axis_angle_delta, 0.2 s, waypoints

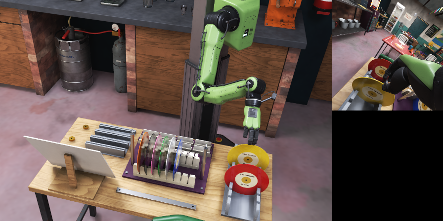R 527 -390 993, 10 -5 -99, 60 -79 10, 12, tips 15 33 125, 24 60 125, 6 61 125, -10 40 66. Base. Camera 1116 -1383 1956, -60 53 -60, 64 77 4

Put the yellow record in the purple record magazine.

position: 0.1 -0.1 -0.9; rotation: 0.33 0.94 0.01 0.5; gripper: 1.2; thumb: 0.0 0.1 -0.1; ring: 0.0 0.0 0.0
base: 0.0 0.0 0.0
